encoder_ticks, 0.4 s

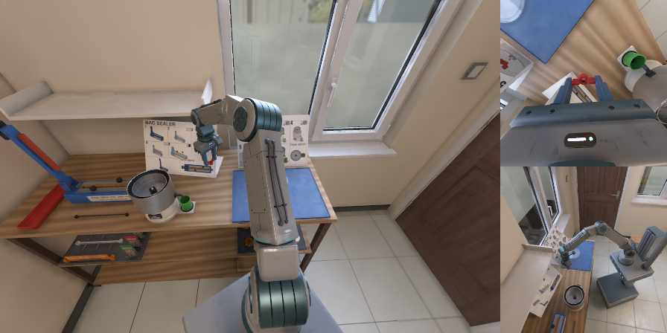R joints 26 45 33 78 -25 64 -12, 660 -70 1020, 0 0 -100, -37 93 0, 43. Torso joints 570. Base. Head -31 43. Camera -5 108 1587, 63 -38 -68, -51 -86 0
2348,2563,2423,2935,1760,2775,1913,43,570,0,0,2048,1697,2532

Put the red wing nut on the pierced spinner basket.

2344,2564,2524,2919,1704,2834,1548,38,570,0,0,2048,1698,2532
